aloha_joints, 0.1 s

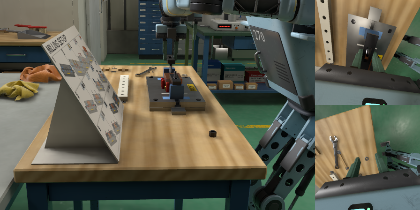R joints 109 97 -75 136 -82 97 -46, 301 -413 165, 0 0 -100, -100 7 0, 44. L joints 119 -2 -94 84 96 -86 -8, 439 -95 128, 0 -1 -100, -100 7 0, 27. Torso joints 431. Base. Camera 678 1296 375, -13 -95 -30, -99 13 2
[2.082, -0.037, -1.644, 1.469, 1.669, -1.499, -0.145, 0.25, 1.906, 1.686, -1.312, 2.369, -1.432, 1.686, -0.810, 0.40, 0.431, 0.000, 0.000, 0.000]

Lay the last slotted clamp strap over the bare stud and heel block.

[2.074, -0.036, -1.649, 1.474, 1.661, -1.493, -0.141, 0.01, 1.906, 1.686, -1.313, 2.370, -1.432, 1.686, -0.810, 0.40, 0.431, 0.000, 0.000, 0.000]
